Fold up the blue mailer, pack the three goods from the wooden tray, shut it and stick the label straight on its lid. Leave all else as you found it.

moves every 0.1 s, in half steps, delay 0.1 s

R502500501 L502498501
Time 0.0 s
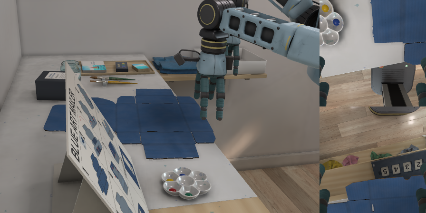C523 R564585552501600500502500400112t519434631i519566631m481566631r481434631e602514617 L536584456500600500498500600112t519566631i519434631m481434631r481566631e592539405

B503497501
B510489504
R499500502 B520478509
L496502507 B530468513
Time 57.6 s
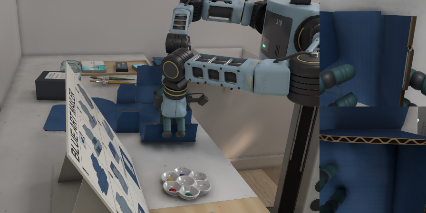C523 R519620537500600500599500511078t519449630i519544631m481540631r481457630e534544609 L515613477497597526511526404034t519525609i519475609m481475610r481526610e580554423

L492450554489500499500
L490450562489500499500
Rt500506501i500498500r500504501 L489456573488500498500
Rt500508501i500496500m500496500r500507501 L489466578486500497500
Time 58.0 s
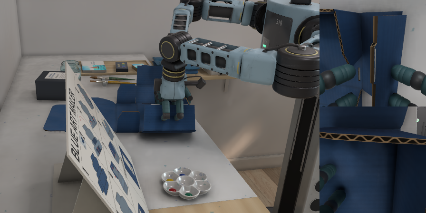C523 R519620537500600500599500511079t519449630i519544631m481540631r481457630e534544609 L514605486498598520512521403034t519525609i519475609m481475610r481525610e575552426

Rm500497500 L488478579484500496500
Rt500506501i500499500m500498500r500504501 L488490579483500498500
Rt500505501i500501500m500499500r500503501 L490500571485500499500
Ri500502500m500501500r500502501 L493506557487500500500
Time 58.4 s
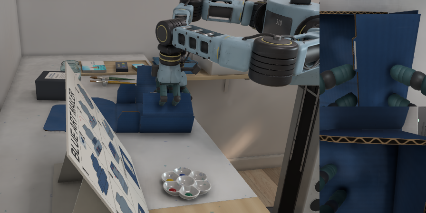C523 R519620537500600500599500511076t519450630i519542631m481540631r481457629e534544609 L512601499499599511512511401034t519525609i519475609m481475610r481525609e565549435

Rt500504501i500503500 L495508540491500500500t500500501
Rm500501500r500501501 L496506521r500500501
Rm500501500 L500500496500500500500
L503494472
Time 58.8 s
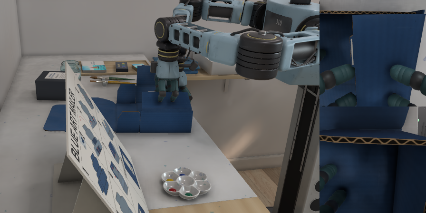C523 R519620537500600500599500511079t519449630i519545631m481541631r481457629e534544609 L511602505500600505512505401034t519525609i519475609m481475610r481525609e559549442

Ri500501500 L507490443506500501500e535492455
Rt500503501m500501500 L508488419506500501500
L510484393511500501500
Rt500504501 L512476376513500500500
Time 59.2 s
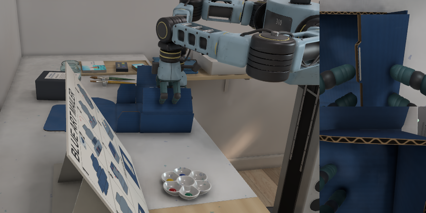C523 R519620537500600500599500511080t519449630i519545631m481542631r481457629e534544609 L513599493499600509512509401034t519525610i519475609m481475610r481525610e566547433

Ri500499500m500499500 L514454377
Rt500505501m500498500r500502501 L512432389
L509434426
Rm500499500 L504458462500500500500
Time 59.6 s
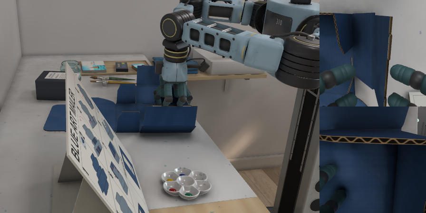C523 R519620537500600500599500511079t519449630i519545631m481541631r481457629e534544609 L515590474498599514512514402034t519525610i519475609m481475610r481525610e578545424

Rt500504501 L500484487
Ri500500501m500501500
Rr500501501
Ri500501500
Rt500505501i500499500m500499500r500503502 L494502503
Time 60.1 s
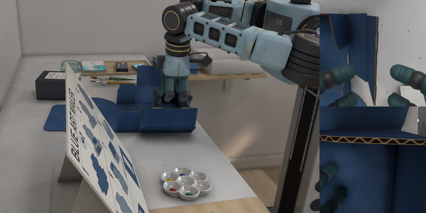C523 R519620537500600500599500511080t519449630i519545631m481542631r481457629e534544609 L515588472498599514512514402034t519525610i519475609m481475610r481525610e579545423

Rt500506501i500496500m500496500r500505501 L480504512496500498500
L460508525494500499500
Ri500497500m500497500 L434514540489500499500
Rt500505501i500500501m500499500r500503501 L414518553488500498500
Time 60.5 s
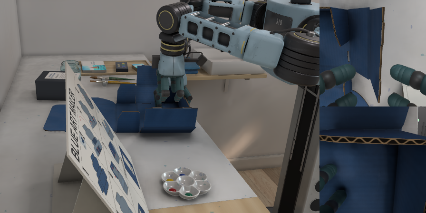C523 R519620537500600500599500511077t519449630i519543631m481540631r481457629e534544609 L511589474499599512512512401034t519525610i519475609m481475610r481525610e576545425

Ri500501500m500501500 L404520559485500499500
Rt500504501i500502500r500502502 L403526560485500499500
Rr500501501 L409538559486500502500
Ri500501500m500501500r500501502 L421554552490500502500
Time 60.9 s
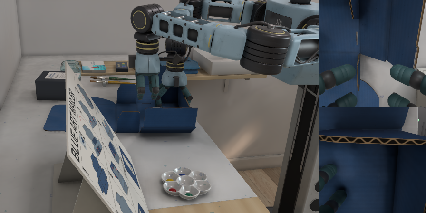C523 R519620537500600500599500511079t519449630i519544631m481541631r481457630e534544609 L493593485502600503512503401034t519525610i519475609m481475610r481525610e558545444

L442574538
Rm500499500r500502501 L463586524496500503500
Rt500505501i500498500r500503501 L482584513
Rt500506501m500497500r500504501 L493572505
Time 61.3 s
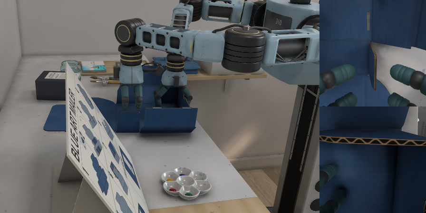C523 R519620537500600499599500511079t519449630i519545631m481541631r481457630e534544609 L486606490502600500512500401034t519525610i519475609m481475610r481525610e552550454

Rm500498500 L497552501
Rt500505501i500499500m500499500r500503501 L498534499
Rt500504501i500501500m500500501r500502501 L498518499
Rm500501500
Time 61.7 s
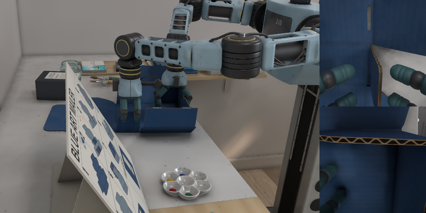C523 R519620537500600500599500511078t519449630i519544631m481540631r481457630e534544609 L485613490501600500512500401034t519525610i519475609m481475610r481525610e552552454

Rr500501501
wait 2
Rm500499500r500502501 Lt500500499m500506504r500494504
Ri500499500
Lm500506504r500494504
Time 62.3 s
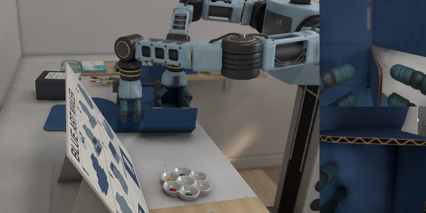C523 R519620537500600500599500511079t519449630i519545631m481541631r481457629e534544609 L485614490500600500512500401034t519525610i519475609m481476610r481524611e552553454

Lm500510499r500490499
Lm500511497r500489497
Lm500511496r500488496
Ri500501500m500501500 Lm500511496r500489496
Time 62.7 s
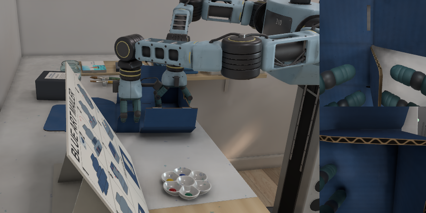C523 R519620537500600500599500511079t519449630i519544631m481541631r481457629e534544609 L485614490501600500512500401034t519525609i519475609m481488612r481512612e552553454

Lm500510496r500490496
Rr500501501 Lm500510496r500490495
Lm500510495r500489493
Ri500499500m500499500r500502501
hold
Rt500505501
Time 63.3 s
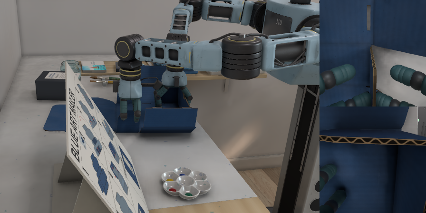C523 R519620537500600500599500511079t519449630i519545631m481541631r481457629e534544609 L485613490500600500512500401034t519525609i519475609m481493611r481507612e552553454

hold
L499500502
Rt500504501 L502498501
Ri500501500 L504494502
Rm500501500r500501501 L509490500
L514488503
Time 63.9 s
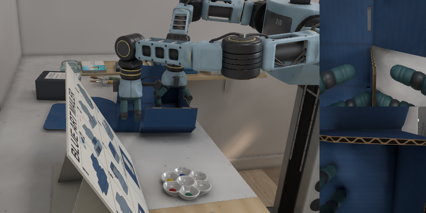C523 R519620537500600500599500511079t519449630i519545631m481541631r481457629e534544609 L486613490501600500512500401034t519525609i519475609m481493612r481507612e552553454

L521484504
L524484506
Ri500499500m500499500 L529482506
L535482507
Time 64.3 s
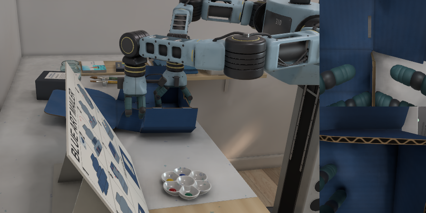C523 R519620537500600500599500511080t519449630i519546631m481542631r481457629e534544609 L489611491500600500512500401034t519525609i519475609m481493612r481507612e554552451

R505522503502500488500 L541484508e515486472
L545488510
Ri500501500m500500501 L547492509
L549496510
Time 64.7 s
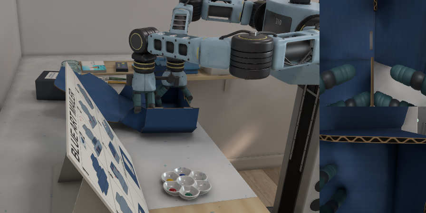C523 R519620537500600500599500512080t518449630i519545631m481542631r481458629e534544609 L496608492500600500512500401034t519525609i519475609m481493612r481507612e556550446

Rt500503501 L551502511
Rr500500502 L549508510
Rt500504502i500499501r500501502 L547514509
Rt500505502i500498501m500497500r500502502 L544518507
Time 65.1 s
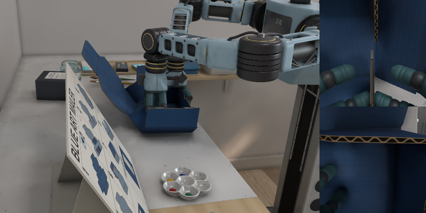C523 R519620537500600500599500512081t518449630i519546631m481543631r481457630e534544609 L504609493500600500512500401034t519525609i519475609m481493612r481507612e559550442

Rt500507501i500495500m500495499r500505501 L539520507
Rt500509501i500492500m500492499r500508501 L533522506
L527520505
L521518504
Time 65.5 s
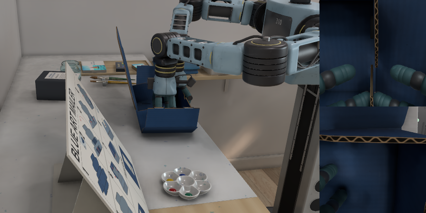C523 R519620537500600499599500512075t518450630i519541631m481540631r481458630e534544609 L511612494500600500512500401034t519525609i519475609m481493612r481506612e562551438

L514514503
Rt500508501i500498500m500495500r500507501
Rt500507501i500499500m500496500r500506501 L504506500
Rt500506501i500501500m500497500r500505501
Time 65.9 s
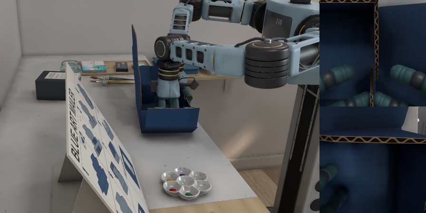C523 R519620537500600499599500512074t518450630i519541631m481540631r481458630e534544609 L512614494500600500512500401034t519525609i519475609m481493612r481506612e563552437

Rm500498500r500504501
Ri500501500r500503501
Rt500505501i500501500m500498500
Rm500499500 Lt500495506i500506504
Ri500501500r500502501 Lt500491508
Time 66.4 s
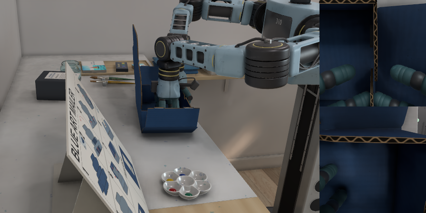C523 R519620537500600499599500512076t518450630i519542631m481541631r481458630e534544609 L512614494500600500512500401034t519525609i519475610m481493612r481506612e563552437

Lt500491508i500506504
Lt500490507i500506503
Lt500490506i500507503
Lt500489505i500507503
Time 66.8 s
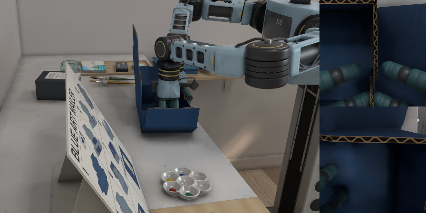C523 R519620537500600500599500512077t518450630i519543631m481541631r481458630e534544609 L512614494500600500512500401018t519515619i519481614m481493612r481506612e563552437

Lt500489504i500507502
Lt500489504i500508501
hold
Lt500501504i500510498
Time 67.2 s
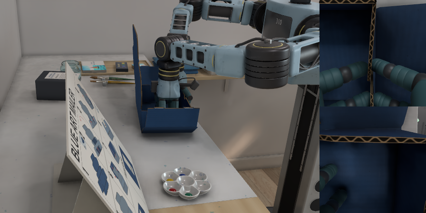C523 R519620537500600500599500512077t518450630i519543631m481541631r481458630e534544609 L512613494500600500512500401000t519503627i519488618m481493612r481506612e563552437

Lt500502503i500511497
Lt500502503
Lt500499501i500508497
Lt500495498
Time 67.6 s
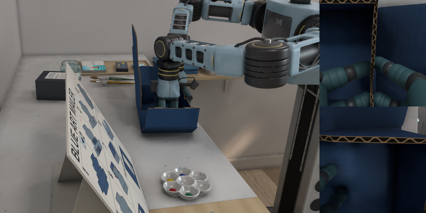C523 R519620537500600500599500512077t518450630i519543631m481541631r481458630e534544609 L512613494501600500512500401000t519507632i519492618m481493612r481506612e562552437

Lt500491494i500505498
R504516505t500504501i500501500m500500501r500501501
R504506505502500492500t500502501i500504500m500504501r500497501
R506484505501500494500t500500501i500507500m500508500r500493501 Lt500495497
R506456505501502498500t500500501i500507500m500509500r500492501 Lt500492496
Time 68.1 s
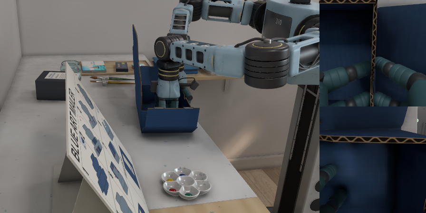C523 R519620537500600500599500512080t518449631i519545631m481543631r481457630e534543609 L512614494501600500512500401000t519507631i519493618m481493612r481506612e563552437

R506420505500504500500m500507500r500492501 Lt500489494
R510394507499504502500r500496500 Lt500486493
R509392509500504500500i500501500 Lt500484491
R507408508501504498500 Lt500482491
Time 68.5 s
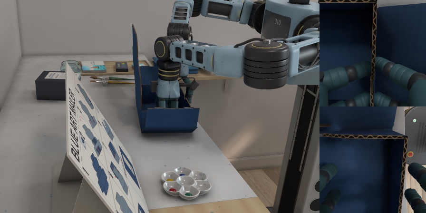C523 R520607538500600499599501510085t518449631i519551631m481551631r481449631e535536613 L512614494501600500512500401000t519506630i519492618m481493612r481506611e563552437

R505436507
R504464505
R504486502
hold
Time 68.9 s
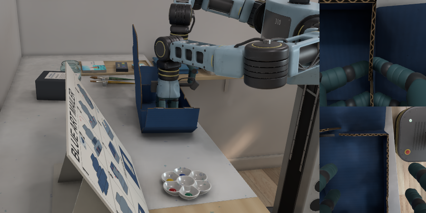C523 R521596539500600500600500509085t518449631i519551631m481551631r481449631e536533614 L512614494501600500512500401000t519504630i519490619m481493612r481506611e563552437

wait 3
R504500502
R505498503
R505498503
hold
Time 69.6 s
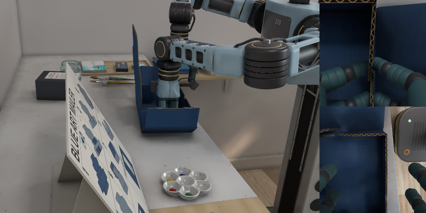C523 R521596539501600500600500509085t518449631i519551631m481551631r481449631e536533614 L512614494501600500512500401000t519504630i519490619m481493612r481506611e563552437

hold
hold
R499490511500514500500t500508497i500491496m500491496r500510495
R493480523500528500500t500511492i500488492m500489492r500512491
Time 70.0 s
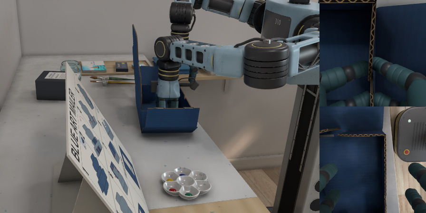C523 R521596539501600500600499508085t518450631i519551631m481551631r481449631e536533614 L512614494501600500512500401000t519504630i519490619m481493612r481506611e563552437

R484468539500548500500t500513487i500486487m500486487r500516486
R478458552500562500500t500516484i500484484m500484484r500516485e518476539
R476452560500572500500t500511490i500490491m500489491r500509492
R475450561500576500500t500505498i500491497m500490497r500509497
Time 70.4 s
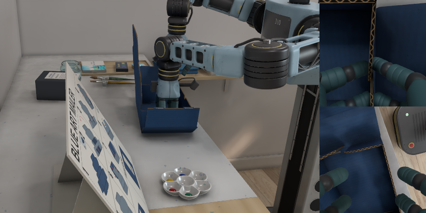C523 R518589547500600500597500474044t519471615i519531616m481531616r481470615e539529621 L512614494500600500512500401000t519504630i519490619m481493612r481506611e563552437

R475456561500576500500t500502497i500497496m500497496r500503496
R474464563498574499500t500506497i500491496m500492496r500509496
R473476565490570493500t500514492i500480489m500481489r500519489
R472486567479564485500t500502499i500498498m500498498r500502498
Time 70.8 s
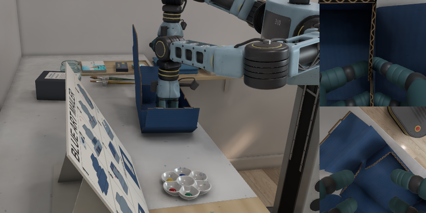C523 R513582558501600497576498435026t519478611i519521611m481521611r481480611e544527630 L512614494500600500512500401000t519504630i519490619m481493612r481506611e563552437

R471500569465560480500t500495500i500506500m500506500r500493500
R470512572458558476500i500511502r500489503
R471520573456556477500
R471524573456556477500
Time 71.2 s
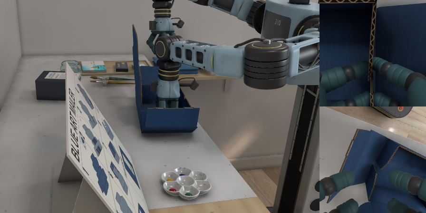C523 R509583568508597477551476417035t519474611i519525611m481525611r481475611e549532640 L512614494500600500512500401000t519504630i519490619m481493612r481506611e563552437

R472526571456556477500
R475532570453552478500
R479548570447540480500
R483564568444526482500
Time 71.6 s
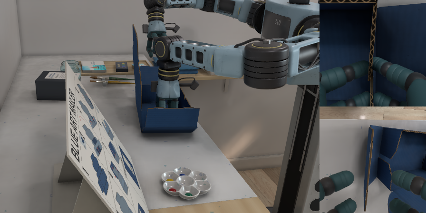C523 R503589581509583445516444419037t519473611i519527611m481527611r481473611e562543654 L512614494500600500512500401000t519504630i519490619m481493612r481506611e563552437

R490576549446514488500
R496582525452506493500
R502582492457502496500
R505576464463502497500
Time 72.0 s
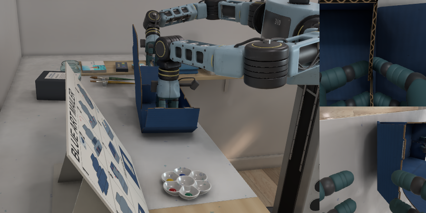C523 R502600586510564424507423436037t519473611i519527611m481527611r481473611e566549657 L512614494500600499512499401000t519504630i519490619m481493612r481506611e563552437

R509554439476500499500e476526481
R513528423e474514480
R513504414e475500483
R514490413
